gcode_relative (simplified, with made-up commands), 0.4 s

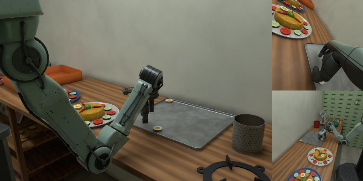R 585 -78 45, 0 1 -100, 84 54 0, 28, tips 22 24 129, 22 89 130, 8 52 89, -13 48 80. Base. Camera -354 -586 547, 82 47 -33, 49 -87 -4

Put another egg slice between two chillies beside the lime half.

G91 G1 X3.4 Y-59.7 Z-17.9 A-0.1 B0.0 C1.0 S27.6
